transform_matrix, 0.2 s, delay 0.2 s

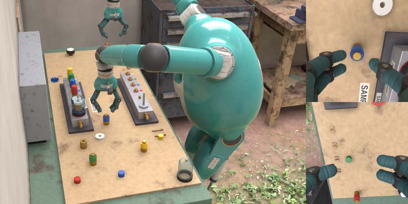R 420 -299 201, 1 0 -100, 98 18 1, 54, tips 0 -36 134, 12 34 134, -12 35 134. L 456 173 86, 0 0 -100, 98 18 0, 33, tips 0 26 145, 12 -24 146, -12 -24 146. Base. Camera 444 1580 973, -11 -85 -52, -99 10 5
right matrix: -0.176 0.984 0.006 0.420 0.984 0.176 0.000 -0.299 -0.001 0.006 -1.000 0.201; gripper: 0.054; thumb: 0.000 -0.036 0.134; index: 0.012 0.034 0.134; middle: -0.012 0.035 0.134
left matrix: -0.184 0.983 -0.002 0.456 0.983 0.184 0.004 0.173 0.004 -0.002 -1.000 0.086; gripper: 0.033; thumb: 0.000 0.026 0.145; index: 0.012 -0.024 0.146; middle: -0.012 -0.024 0.146
base: 0.000 0.000 0.000

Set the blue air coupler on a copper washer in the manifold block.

right thumb: 0.000 -0.036 0.133; index: 0.012 0.035 0.134
left matrix: -0.184 0.983 -0.002 0.458 0.983 0.184 0.003 0.173 0.004 -0.001 -1.000 0.066; gripper: 0.034; thumb: 0.000 0.026 0.146; index: 0.012 -0.025 0.147; middle: -0.012 -0.025 0.147
